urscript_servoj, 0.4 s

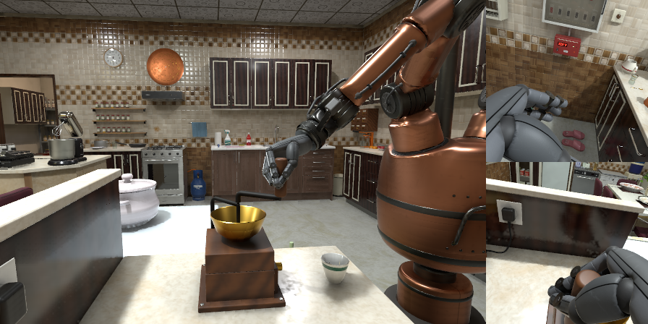R joints 3 54 -73 113 -21 -28 116, 343 -640 1157, 59 -22 -78, -35 -94 0, 0, tips 14 37 103, 19 42 106, 5 41 103, -9 36 46. L joints -16 5 -6 141 -6 -20 55, 445 55 1347, 32 -78 -54, -90 -43 9, 81, tips 13 10 103, 18 -89 104, 3 -89 105, -11 -90 102. Torso joints 358. Camera 850 -760 1264, -99 10 -13, 10 99 0
servoj([0.0488, 0.9486, -1.2770, 1.9788, -0.3603, -0.4906, 2.0213]) # right
rq_move(255) # right
set_thumb([0.014, 0.037, 0.103]) # right
set_index([0.019, 0.042, 0.106]) # right
set_middle([0.005, 0.041, 0.103]) # right
set_ring([-0.009, 0.036, 0.046]) # right
servoj([-0.2824, 0.0949, -0.1077, 2.4527, -0.1080, -0.3577, 0.9670]) # left
rq_move(0) # left
set_thumb([0.013, 0.010, 0.103]) # left
set_index([0.018, -0.089, 0.104]) # left
set_middle([0.003, -0.089, 0.105]) # left
set_ring([-0.011, -0.090, 0.102]) # left
set_torso([0.358])

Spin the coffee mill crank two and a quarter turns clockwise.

servoj([0.2674, 0.9222, -1.0961, 1.6240, -0.4778, -0.2825, 2.0578]) # right
set_thumb([0.013, 0.051, 0.097]) # right
set_index([0.017, 0.032, 0.101]) # right
set_middle([0.004, 0.036, 0.101]) # right
set_ring([-0.009, 0.036, 0.047]) # right
servoj([-0.2860, 0.1004, -0.1080, 2.4498, -0.0991, -0.3590, 0.9605]) # left
